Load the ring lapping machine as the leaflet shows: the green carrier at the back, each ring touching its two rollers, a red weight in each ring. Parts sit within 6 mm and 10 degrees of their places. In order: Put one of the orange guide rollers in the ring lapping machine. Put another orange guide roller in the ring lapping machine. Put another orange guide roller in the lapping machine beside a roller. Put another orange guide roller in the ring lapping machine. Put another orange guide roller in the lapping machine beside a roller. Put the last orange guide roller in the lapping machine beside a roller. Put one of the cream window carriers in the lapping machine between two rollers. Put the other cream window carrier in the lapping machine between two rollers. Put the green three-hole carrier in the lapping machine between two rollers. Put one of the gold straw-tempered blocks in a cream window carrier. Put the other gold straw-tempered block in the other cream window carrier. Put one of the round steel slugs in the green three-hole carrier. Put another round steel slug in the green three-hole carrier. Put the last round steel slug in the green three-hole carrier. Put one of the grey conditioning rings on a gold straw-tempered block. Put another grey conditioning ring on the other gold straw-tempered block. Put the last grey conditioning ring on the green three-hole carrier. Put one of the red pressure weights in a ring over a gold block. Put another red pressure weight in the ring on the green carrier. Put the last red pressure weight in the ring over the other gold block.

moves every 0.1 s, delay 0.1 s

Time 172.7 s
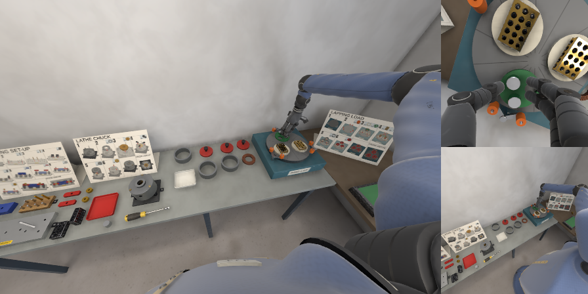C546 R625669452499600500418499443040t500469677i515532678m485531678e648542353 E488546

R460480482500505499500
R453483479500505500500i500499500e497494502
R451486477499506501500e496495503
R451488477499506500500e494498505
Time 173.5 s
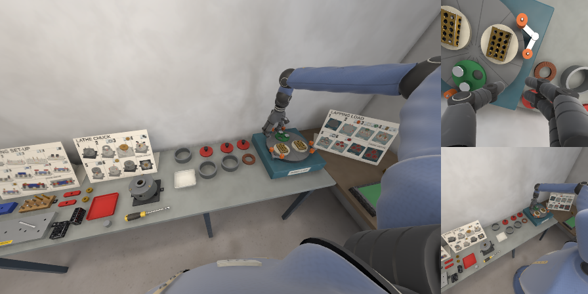C546 R586657435500600501410500457038t500469677i515530678m485530678e648536352 E488546

R450492476500506500500e485500512
R450492477500506501500e482493513
R450493477499506501500e479486514
R450493476499505501500e477490515
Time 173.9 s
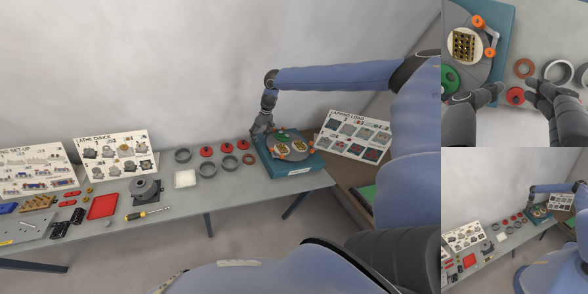C546 R564654425500600501406500466038t500469677i515530678m485530678e642533357 E488546

R449493476499505500500e476497516
R449494476499506500500e474501517
R450495477500506500500e475502516
R450494477500506501500e470492516
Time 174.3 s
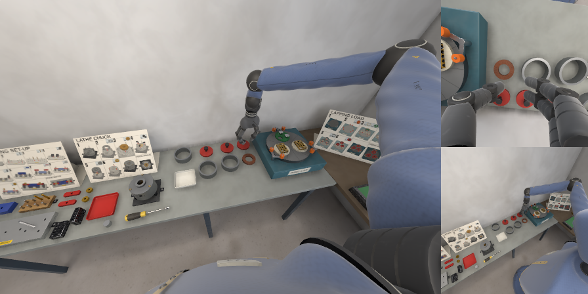C546 R542652415501600500403501475038t500469677i515530678m485530678e631530364 E488546

R450494476499505501500e465484516
R450494476500505500500e465490516
R450496476500506500500e467498515
R450495476499506501500e464502515
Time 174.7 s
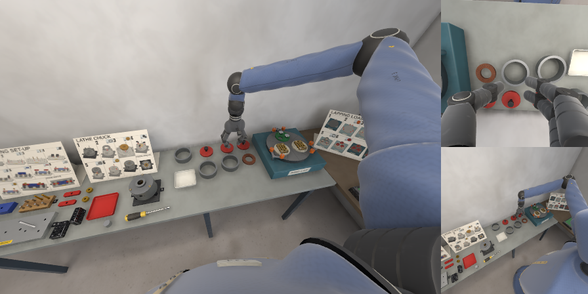C546 R520650405501600501401501483038t500469677i515530678m485530678e616525372 E488546

R450496476499506501500e465503514
R450496477500506501500e463503513
R450497476500505500500e456493512
R449496476500505500500e451484510
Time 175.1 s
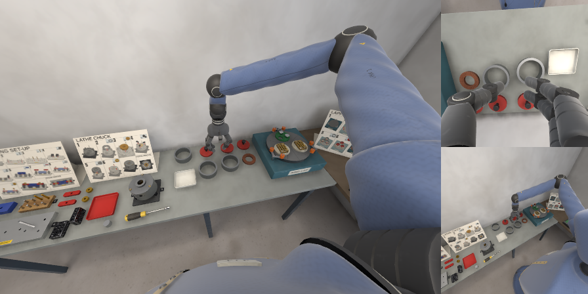C546 R498649396500600500400500492038t500469677i515530678m485530678e599524378 E488546

R449496476500506500500e453491509
R450497476500506500500e456501508
R450497477500506501500e458506507
R450497477500506501500e456505505
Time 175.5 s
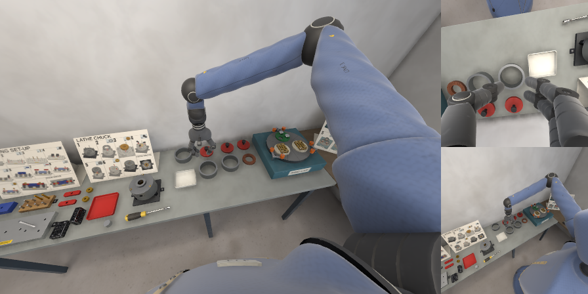C546 R477648386501600500400501501038t500469677i515530678m485530678e577520382 E488546

R450497476500505501500
R450498475500505500500
R449498475500506500500e452504500
R449499476500506501500e446489494
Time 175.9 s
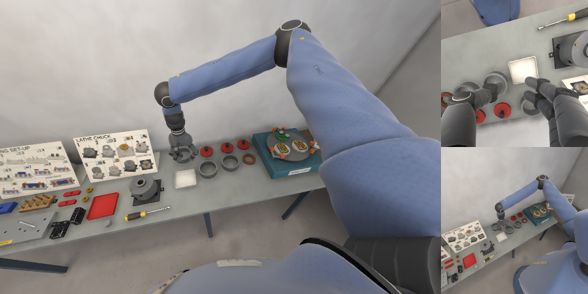C546 R454647376501600500401501510038t500469677i515530678m485530678e556522384 E488546

R450499477500506501500e448488492
R450499476500506501500e452501493
R450500476500505501500e454509493
R451501477500505500500e453510491
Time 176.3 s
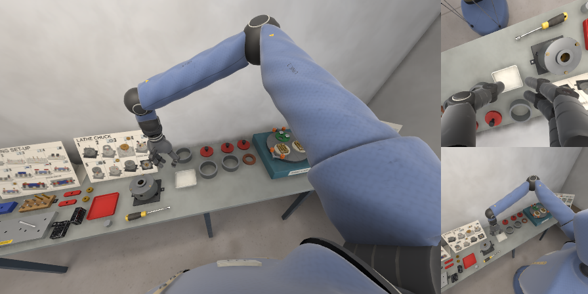C546 R433648366501600500402501519038t500469677i515530678m485530678e533519381 E488546

R451503477500506500500e453511489
R451504477500506501500e454512487
R454504478501505501500
R464505482501504501500
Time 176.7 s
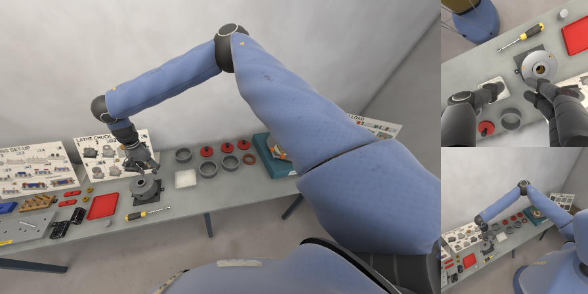C546 R411649357501600499404501528038t500469677i515530678m485530678e512523376 E488546

R474505487500503501500
R487503493
hold
hold
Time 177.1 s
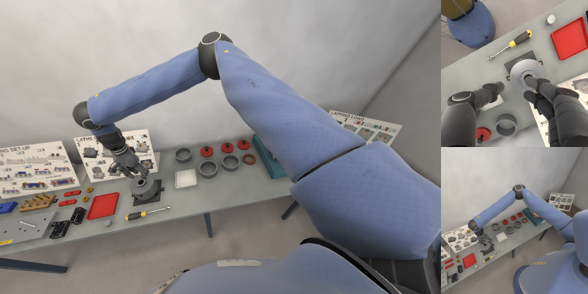C546 R402651353501600500405501531038t500469677i515530678m485530678e501527372 E488546

hold
hold
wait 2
R500499499
hold
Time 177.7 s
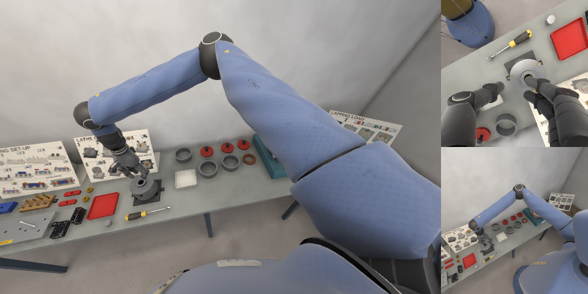C546 R402651353500600500405500531038t500469677i515530678m485530678e501527372 E488546

hold
B500502504
R500499499 B499509517
B497518535
B496525549
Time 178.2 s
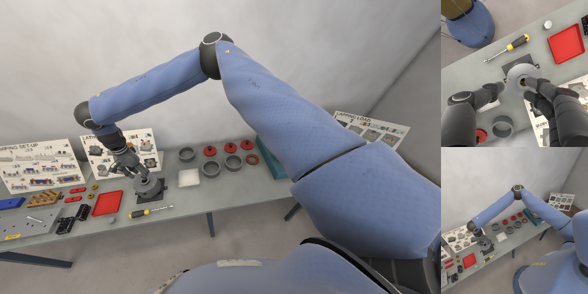C546 R401651353499600499405500531038t500469677i515530678m485530678e502527372 E488546

B496528557
B496529558
B496526552
R504498500 B497519539
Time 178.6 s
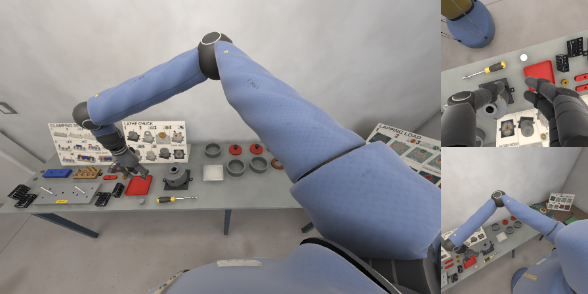C546 R403652352501600500405501531038t500469677i515530678m485530678e506527372 E488546

B499511522
hold
hold
hold
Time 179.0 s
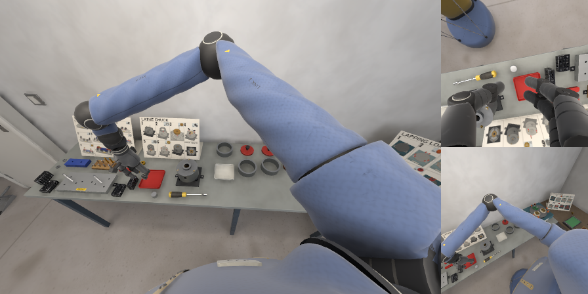C546 R403651353500600500405500531038t500469677i515530678m485530678e502527373 E488546

hold
R498501498
R500510498
R502522498
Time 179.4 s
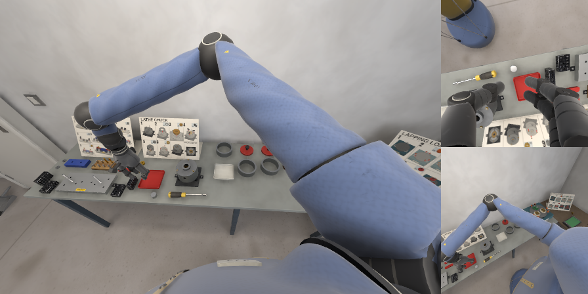C546 R402652353500600500405500531038t500469677i515530678m485530678e501527372 E488546

R503534499
R502541499e494528500
R501546498e493530499
R501547498
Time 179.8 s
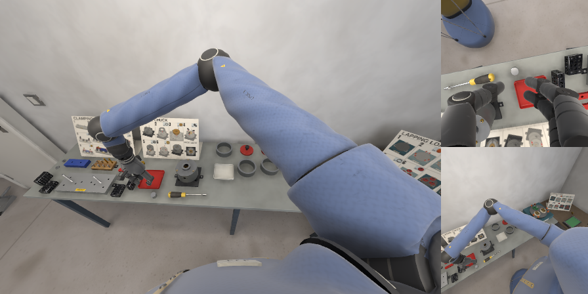C546 R403668353501600499405501531038t500469677i515530678m485530678e499536373 E488546

R501545499
R500541499
R500533499e495523497
R500523499e495513497
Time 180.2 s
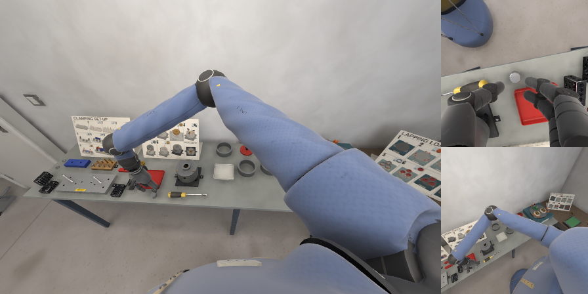C546 R404688352501600499405501531038t500469677i515530678m485530678e497551372 E488546

R500511499e499509499
hold
R501499499
hold
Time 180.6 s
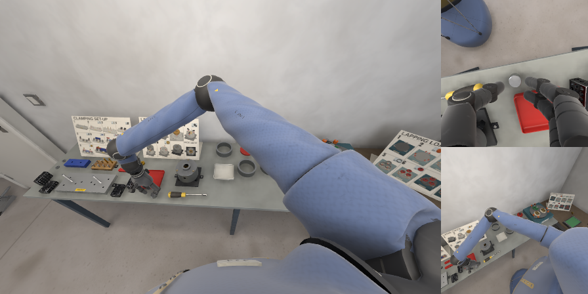C546 R404693352500600500405500531038t500469677i515530678m485530678e496555371 E488546

hold
hold
R499499498
R498499498
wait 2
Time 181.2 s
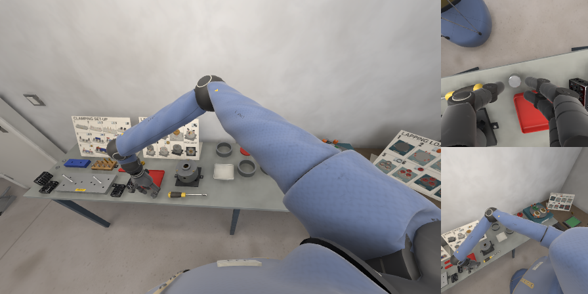C546 R403693352500600500405500531038t500469677i515530678m485530678e496555371 E488546

hold
R501506499
R502514500501499500500
R502517500
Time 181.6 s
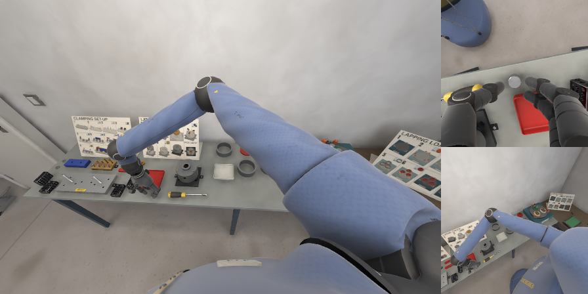C546 R403695352500600500405500531038t500469677i515530678m485530678e496555371 E488546

R501515499
R500512499
R500509499
R501504499e498503499
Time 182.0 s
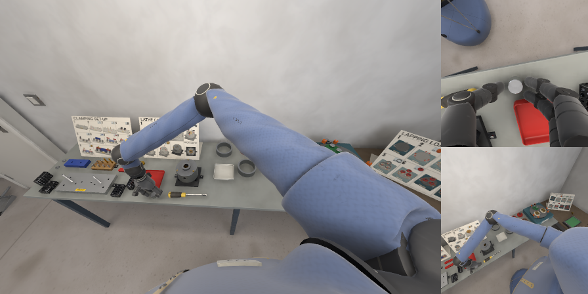C546 R404702352500600500405500530038t500469677i515530678m485530678e495561370 E488546

Re500500500
hold
R500499499
Rt500505500i500496500m500496500
Ri500495500m500495500
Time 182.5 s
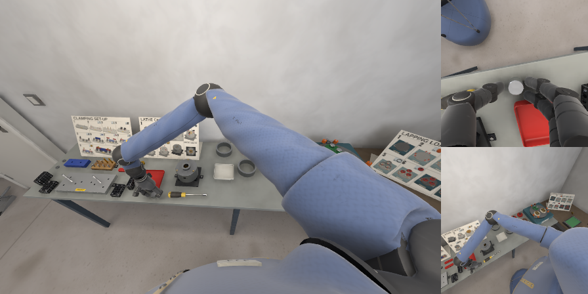C546 R404702352500600500405500530038t500469677i515530678m485530678e495561370 E488546

Rt500506500i500495500m500495500
Rt500506500i500495500m500495500
Rt500506500i500495500m500495500
Rt500506500i500495500m500495500
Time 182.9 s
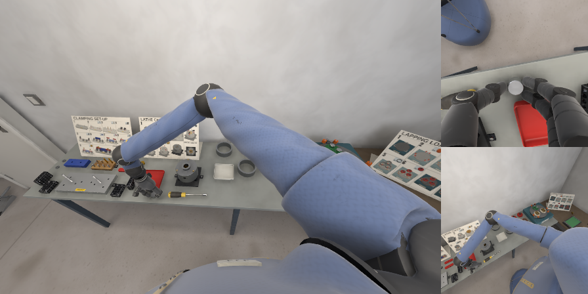C546 R404702352500600500405500530027t500475677i515524678m485525678e495561370 E488546

Rt500500499i500499500m500499500
Rt500508497i500494498m500495498
Rt500515494i500489496m500490496
Rt500521491i500485494m500485494
Rt500520492i500485494m500486495
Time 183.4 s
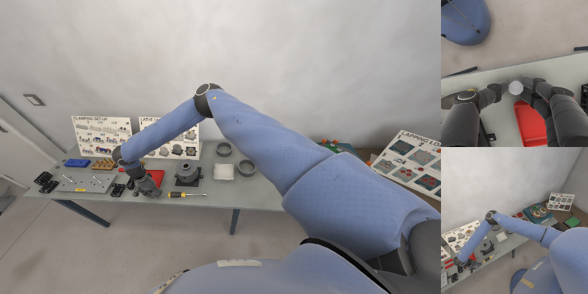C546 R404702352500600500405500530021t500478677i515522678m485522678e495561370 E488546

Ri500484494
hold
hold
R500490499500501500500
R500480499500502500500
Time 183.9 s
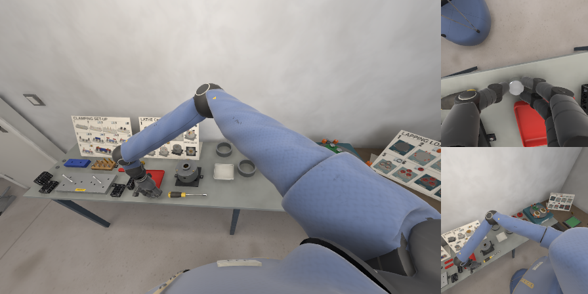C546 R404702352500600500405500530020t500479676i515522678m485521677e495561370 E488546

R500469499500504500500e506483504
R500460499500507500500e506477504
R500451499500508500500e508473505
R500446499499509500500
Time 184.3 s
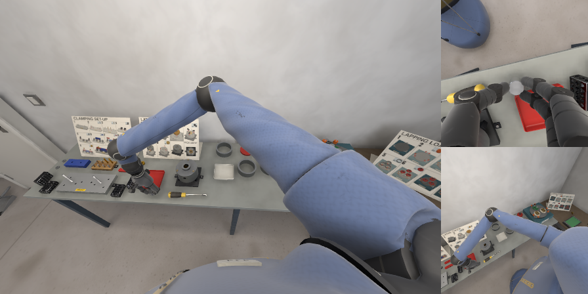C546 R404691352500600501407500536020t500479676i515522678m485521677e497555372 E488546

R501445499499510500500
R500443500500510500500e507465502
R500446498500509499500e504467500
R500448498500508499500e504469499
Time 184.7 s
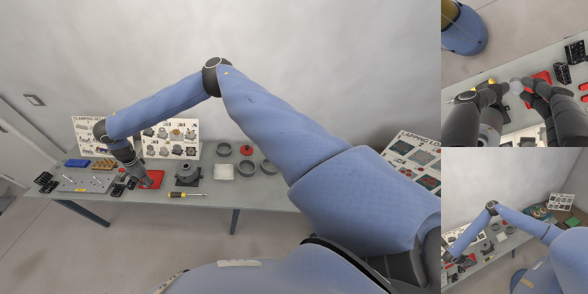C546 R404667352499600500413499549020t500479676i515522678m485521677e502540374 E488546

R500459499499507499500e502468497
R499472499499505499500e499469495
R499485499e498481496
R500495499500501500500e500494499
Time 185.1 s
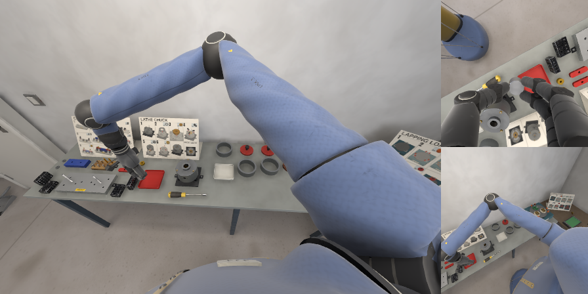C546 R404649352500600500419500558020t500479676i515522678m485521677e503525373 E488546

R500499499
hold
hold
B500495490
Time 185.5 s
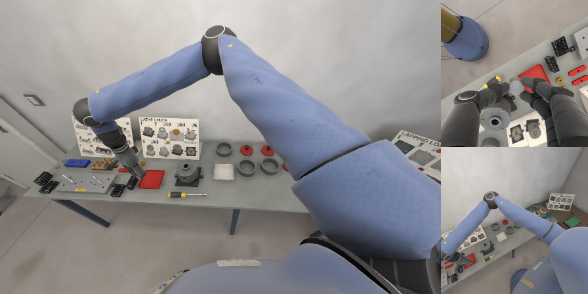C546 R404648353500600500419500559020t500479676i515522678m485521677e503523373 E488546

B501486474
B501477458
B501471446
B501469441
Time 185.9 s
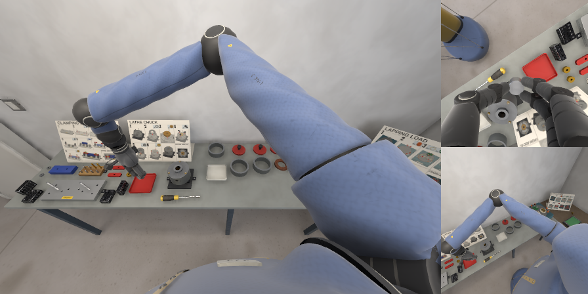C546 R405648353500600500419500559020t500479676i515522678m485521677e506523373 E488546

B501470443
B501474451
B501482466
B500491484
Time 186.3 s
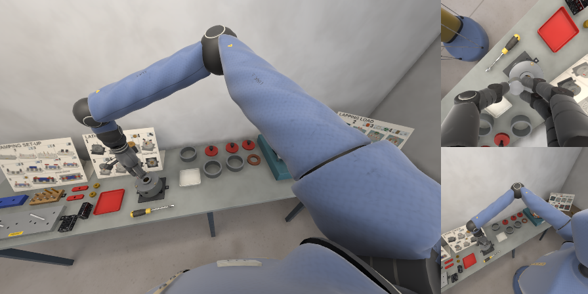C546 R403648352499600500419499559020t500479676i515522678m485521677e502523372 E488546

hold
hold
hold
hold
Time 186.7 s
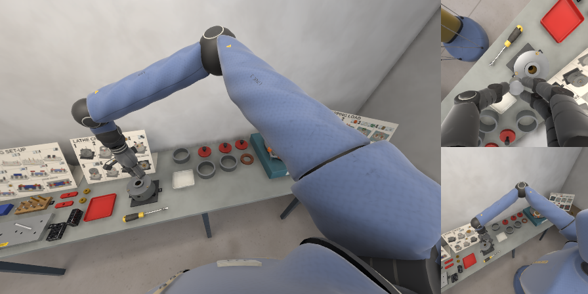C546 R403648352500600500419500559020t500479676i515522678m485521677e503524373 E488546

hold
hold
hold
hold
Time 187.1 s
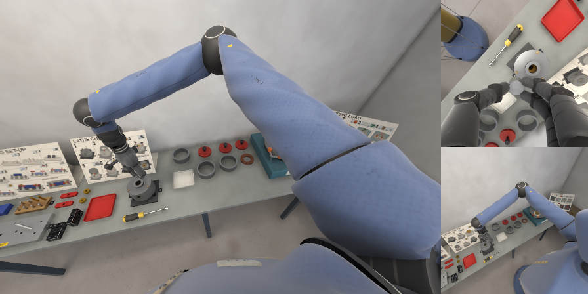C546 R404648352500600500419500559020t500479676i515522678m485521677e503523373 E488546

R511500504
R525501511
R538501518
R547501521e544498515
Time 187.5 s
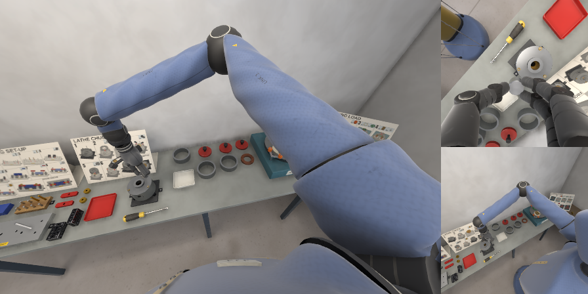C546 R410649355500600500419500559020t500479676i515522678m485521677e509524375 E488546

R550502523e548496514
R550502523e548497512
R548501522e547498510
R548501522e547499508
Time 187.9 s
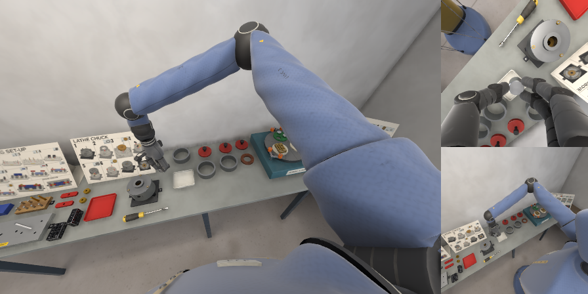C546 R430650365499600500419499559020t500479676i515522678m485521677e529522381 E488546

R549501523e549501507
R549501523e549501505
R549501523e546499502
R548502522e545498500
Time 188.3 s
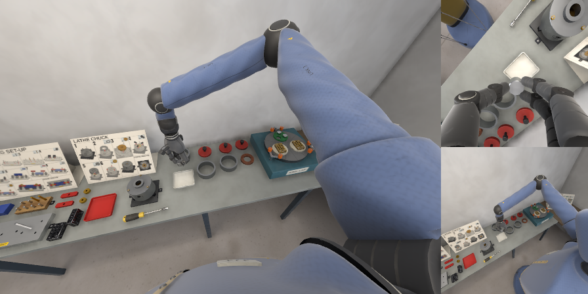C546 R452651375499600500419499559020t500479676i515522678m485521677e551521384 E488546

R548501522e547500499
R548501522500500499500t500518493i500483494m500486495e546502498
R548501522e545501496
R548501523e544500494
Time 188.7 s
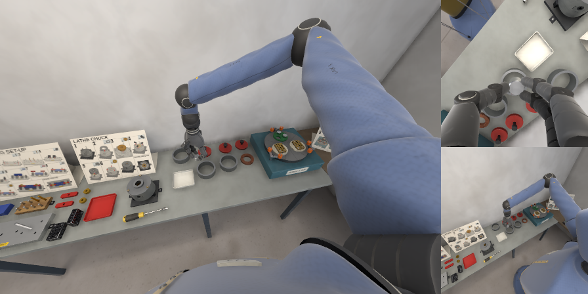C546 R474653385499600500419500559020t500479676i515522678m485521677e572521383 E488546

R549501523e544500492
R549500523e542501491
R549501522e540502490
R548501522e539502489
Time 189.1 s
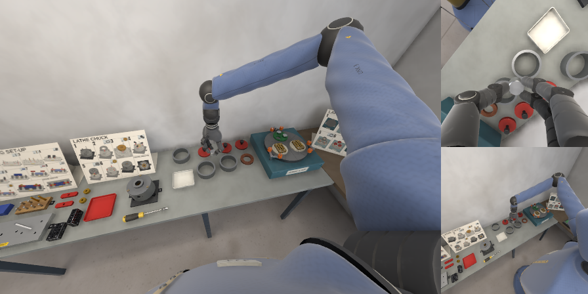C546 R496654396500600500419500559020t500479676i515522678m485521677e592520379 E488546

R549501522e538502488
R548500523501500499500e538502487
R548501522e534503487
R548501522e531503487
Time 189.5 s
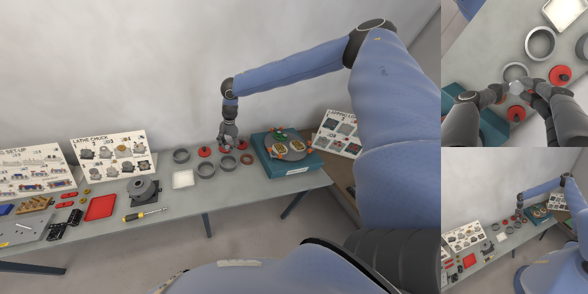C546 R518655406500600500419500559020t500479676i515522678m485521677e609520374 E488546

R548501523e532503486
R549502522e530504486
R549501522e526504487
R548501522
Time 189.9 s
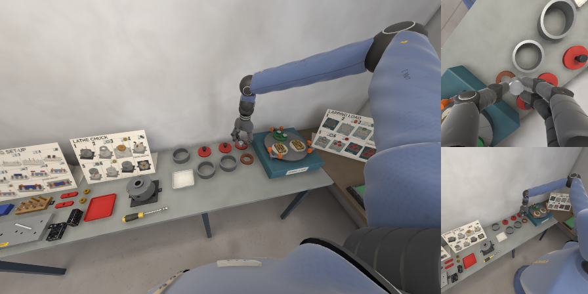C546 R539657417500600500419500559020t500479676i515522678m485521677e623521367 E488546

R548501523e527516487
R549502523e525519488
R549503522e520512489
R548502522e515507491
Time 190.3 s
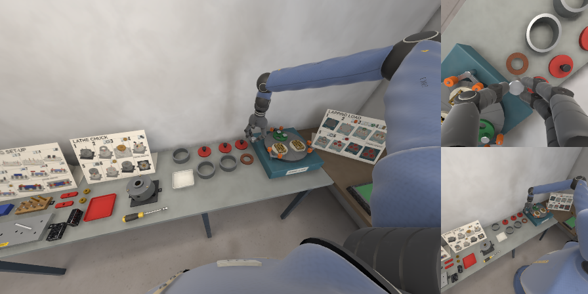C546 R561658427500600500419500559020t500479676i515522678m485521677e635526361 E488546

R548502522e513507492
R548503522e510507494
R547504522
R548504522e509518496
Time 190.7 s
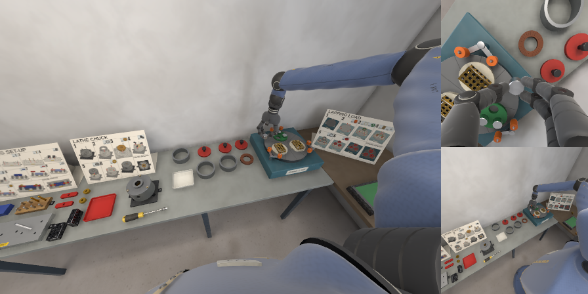C546 R583661437500600500419500559020t500479676i515522678m485521677e641528357 E488546

R547506521
R544508519
R535507515
R523505511
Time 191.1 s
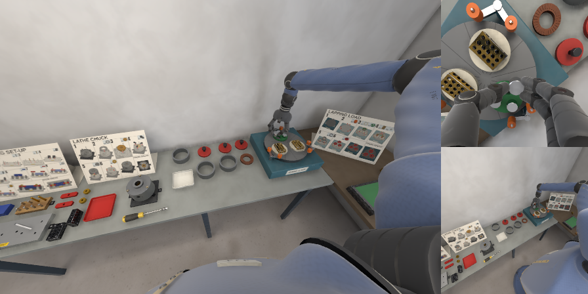C546 R604664447500600500419500559020t500479676i515522678m485521677e644534355 E488546

R511502505
hold
hold
hold
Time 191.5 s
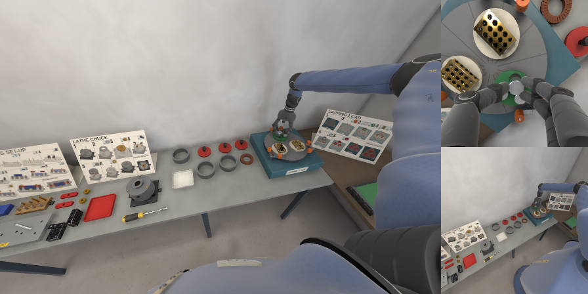C546 R611667450500600500419500559020t500479676i515522678m485521677e644536355 E488546

hold
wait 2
R500497499
hold
hold
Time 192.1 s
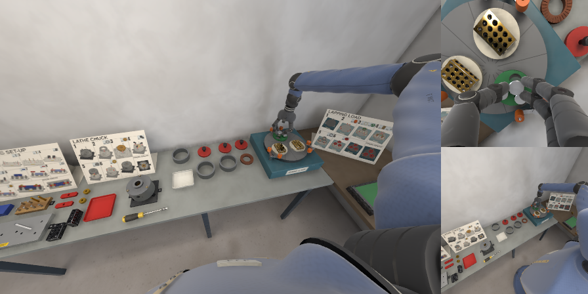C546 R611666450500600500419500559020t500479676i515522678m485521677e644536355 E488546

hold
R499507498
R499516498500500501500
R499516498e495511505
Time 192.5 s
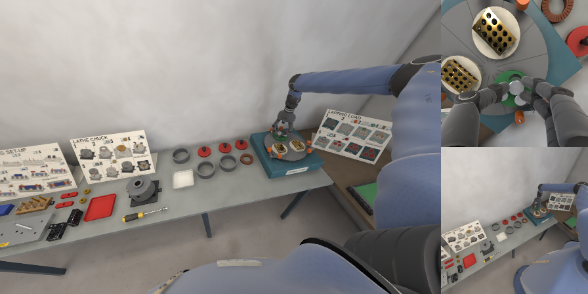C546 R611669450500600500419500559020t500479676i515522678m485521677e644536355 E488546

R499511499e496508504
R499508499e494507505
R499507498
hold
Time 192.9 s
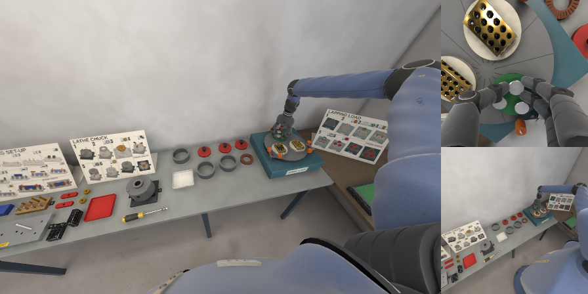C546 R611675450499600500419500559020t500479676i515522678m485521677e643539356 E488546

R499500498t500517494i500483493
hold
hold
Rt500509497i500491497m500493498
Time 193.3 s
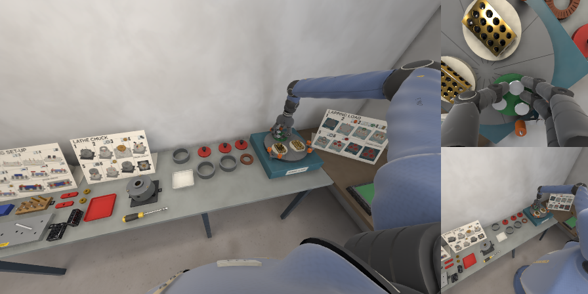C546 R611676450500600500419499559020t500479676i515522678m485521677e643540357 E488546

R499499499t500501500i500500501m500500501e500508501
Rt500499500i500502500m500502500e501509500
R500499498t500498500i500503500m500503500
Rt500496499i500504499m500504499
